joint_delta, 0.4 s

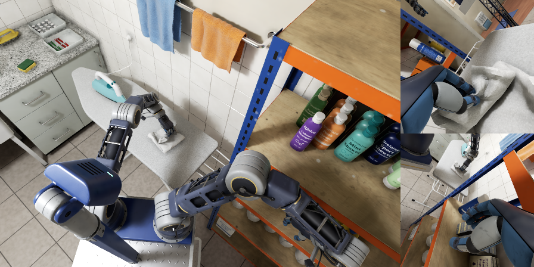R joints 76 30 -41 90 38 100 -153, 167 -547 1249, 0 0 -100, 86 50 0, 37, tips 12 14 105, 18 64 105, 3 65 105, -11 64 102. L joints -6 76 1 58 39 84 -145, 705 -39 932, -15 -21 -97, 66 70 -26, 0, tips 13 -30 104, 17 -40 105, 4 -38 105, -11 -38 102. Torso joints 692. Camera -32 -202 2106, 54 -1 -84, 7 -100 6

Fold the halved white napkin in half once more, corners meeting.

R500500500500500500500501t500500500m500501500r500500500 L514553498423490525505500t504468483i498519490m500510494r500499500
